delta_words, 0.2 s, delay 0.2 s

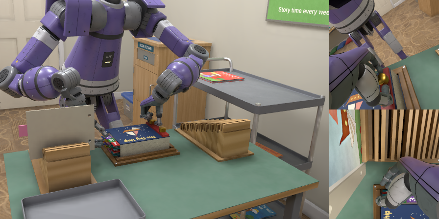R -189 446 1020, 86 50 -11, -49 87 6, 27, tips 15 26 124, 21 68 125, 4 68 125, -12 69 122. L -28 466 1230, 0 100 0, 64 0 -77, 18, tips 17 -24 106, 17 -70 107, 6 -43 74, -10 -40 66. Base. Camera 538, 1 31 95, 100 -4 0

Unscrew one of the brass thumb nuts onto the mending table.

R right 0 tipaway 0 open 1t500500500i500501500m500500500r500500500 L up 2 cw 28 open 1t500500500i500500500m500500500r500500500 B500500500
